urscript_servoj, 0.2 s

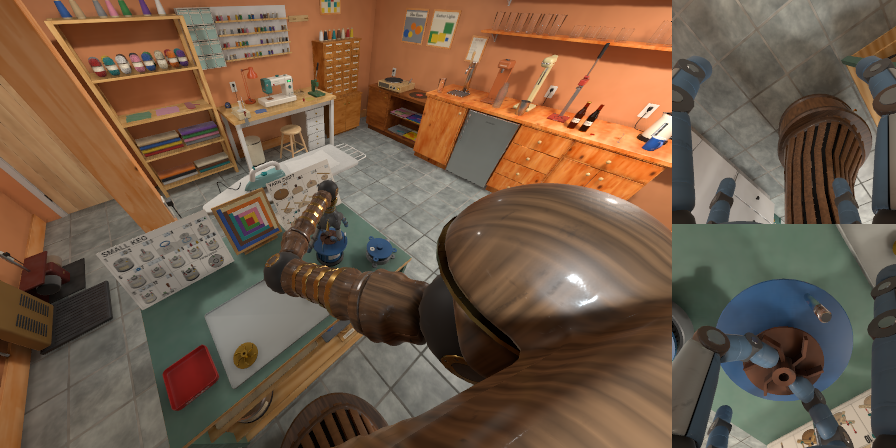R joints -24 56 85 81 -55 -89 -62, 701 -447 956, 0 0 -100, 99 12 0, 25, tips 0 -22 165, 128 0 172, -2 23 165, -116 0 177. L joints 2 -48 51 122 36 -87 150, 50 563 867, 0 0 -100, 97 23 0, 195, tips 0 110 179, 110 0 179, 0 -110 179, -110 0 179. Torso joints 545. Base. Head -36 46. Camera 101 -47 1790, 56 -41 -72, -59 -81 0
servoj([-0.4184, 0.9727, 1.4839, 1.4053, -0.9666, -1.5515, -1.0907]) # right
rq_move(222) # right
set_thumb([0.000, -0.022, 0.165]) # right
set_index([0.128, 0.000, 0.172]) # right
set_middle([-0.002, 0.023, 0.165]) # right
set_ring([-0.116, 0.000, 0.177]) # right
servoj([0.0296, -0.8436, 0.8878, 2.1227, 0.6201, -1.5115, 2.6168]) # left
rq_move(0) # left
set_thumb([0.000, 0.110, 0.179]) # left
set_index([0.110, 0.000, 0.179]) # left
set_middle([0.000, -0.110, 0.179]) # left
set_ring([-0.110, 0.000, 0.179]) # left
set_torso([0.545])
set_base([0.000, 0.000, 0.0000])
set_head([-0.6294, 0.8001])

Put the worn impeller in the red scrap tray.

servoj([-0.4225, 1.0022, 1.4759, 1.4399, -0.9955, -1.5810, -1.1111]) # right
rq_move(242) # right
set_thumb([0.000, 0.000, 0.146]) # right
set_index([0.130, 0.000, 0.170]) # right
set_middle([0.001, -0.008, 0.139]) # right
servoj([0.0292, -0.8422, 0.8859, 2.1189, 0.6183, -1.5089, 2.6165]) # left
set_torso([0.546])
set_base([0.000, 0.000, -0.0001])
